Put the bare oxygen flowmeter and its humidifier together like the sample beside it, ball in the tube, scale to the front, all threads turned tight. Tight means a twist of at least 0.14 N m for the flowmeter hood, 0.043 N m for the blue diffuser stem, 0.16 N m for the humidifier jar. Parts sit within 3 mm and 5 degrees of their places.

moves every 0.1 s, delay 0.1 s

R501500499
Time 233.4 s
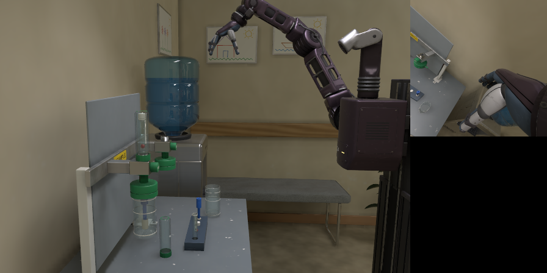C509 R520478585500600500401500511080t513490603i518589604m503590605r489590602l476588586e600469591

B500503499
B500510495
R500499497 B500519490
B501529486
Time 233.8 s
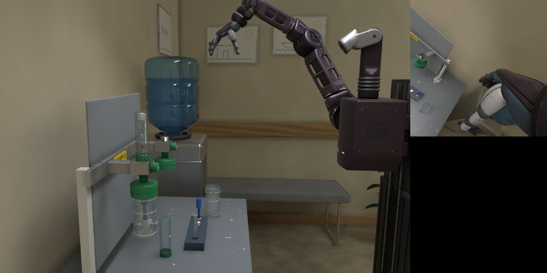C509 R521478584500600499401500512080t513490603i518589604m503590605r489590602l476588586e601469587

B501539482
R500499496 B502547478
B502555474
B502560471
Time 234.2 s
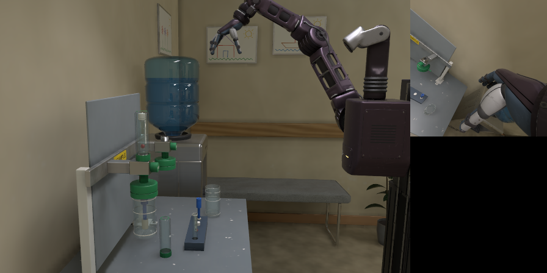C509 R522478571500600500402500518080t513490603i518589604m503590605r489590602l476588586e602468571

B502565469
B503567468
B503569467
B503570466
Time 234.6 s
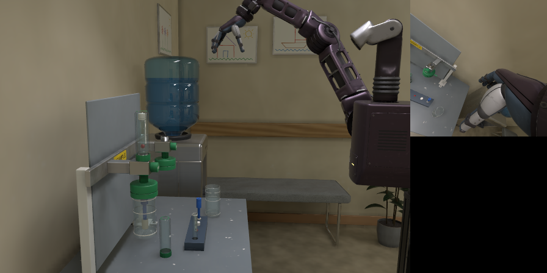C509 R522478554500600500404500528080t513490603i518589604m503590605r489590602l476588586e602469547

B503569467
B503567468
B502562471
B502556473
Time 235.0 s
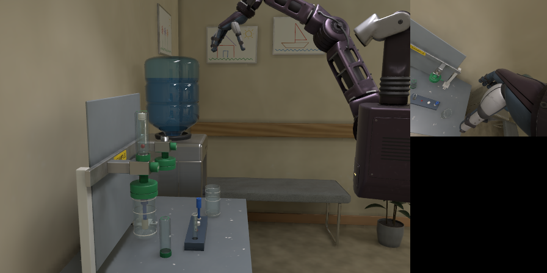C509 R520478537500600500407500537080t513490603i518589604m503590605r489590602l476588586e599469522

B502550476
B501542479
B501534484
B500525488
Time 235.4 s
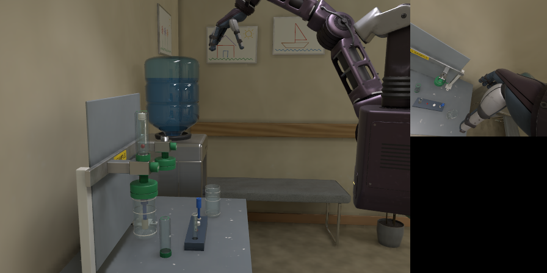C509 R518478526500600500410500543080t513490603i518589604m503590605r489590602l476588586e596469507

B500516493
hold
hold
hold
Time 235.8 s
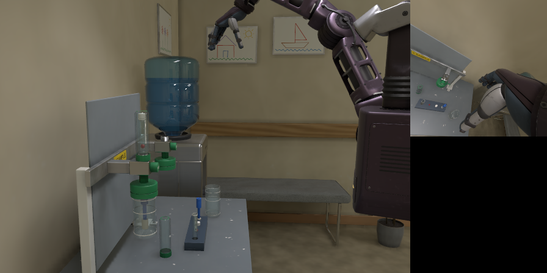C509 R518478524500600500410500544080t513490603i518589604m503590605r489590602l476588586e595469503

hold
hold
hold
R500497498
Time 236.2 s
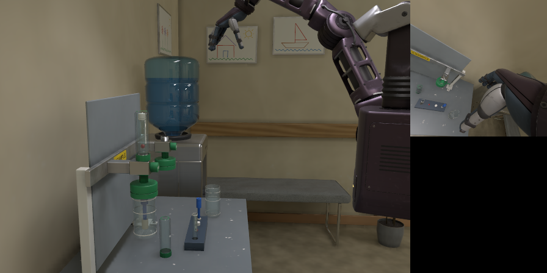C509 R518478524500600500410500544080t513490603i518589604m503590605r489590602l476588586e595469503

R500492499e500492501
R500484499e501483501
R500476498e500477500
R501471498e496476495
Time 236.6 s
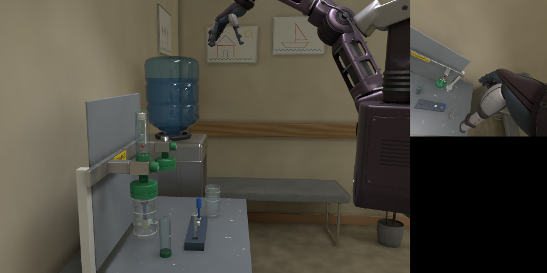C509 R518472525500600500410500544080t513490603i518589604m503590605r489590602l476588586e595463503

R500473498e497477496
R500475499e498477497
R500477499e500477500
R500477499e501477501
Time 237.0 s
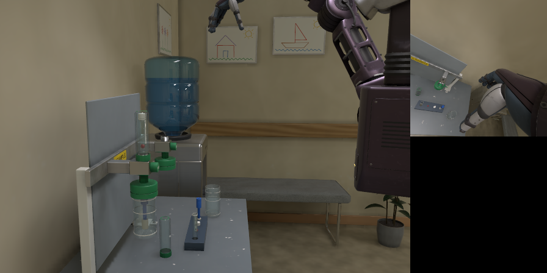C509 R518462524500600500410500544080t513490603i518589604m503590605r489590602l476588586e594454502

R500477498e501477501
R500477498e500477500
R500478498e501478502
R500483498e505478506
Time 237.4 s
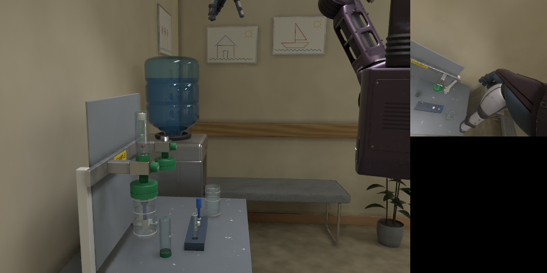C509 R518453524500600500410500544080t513490603i518589604m503590605r489590602l476588586e594445502

Re505486506
hold
hold
hold
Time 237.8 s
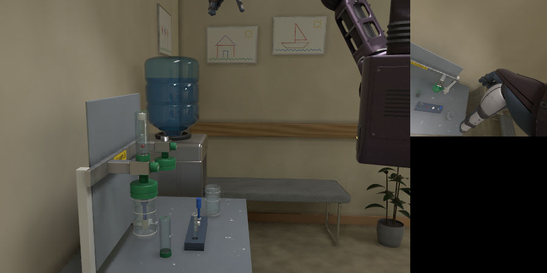C509 R518451525500600500410500544080t513490603i518589604m503590605r489590602l476588586e595442503

R500499498
hold
hold
Ri499500500m500490501r500495501l500499500
Ri497500500m500463490r500472498l501485506
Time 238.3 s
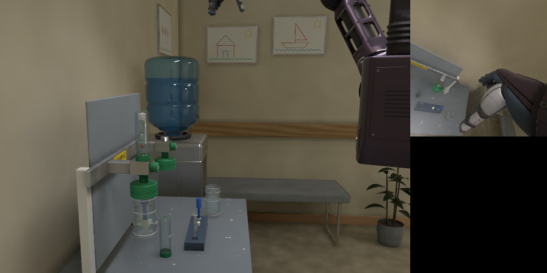C509 R518451525500600500410500544080t513490603i518589604m503589605r489590602l476588586e595442503

R500499498i496500500m501450470r501448478l504459500
Ri496500500m502462462r502453460l506447479
Rm502483470r501474458l504462462
Rr501493476l501485465
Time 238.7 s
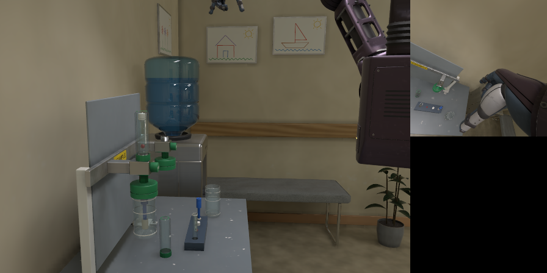C509 R518451524500600500410500544061t513490603i513588604m505539573r491536573l482538578e595442503

Rm500498494r500499493l500500483
Rm500500496r500500498l500501494
R500503499499500501500t500510501i500489501m500500497r500500497
R499510500497500504500t500512501i500488501l501500498
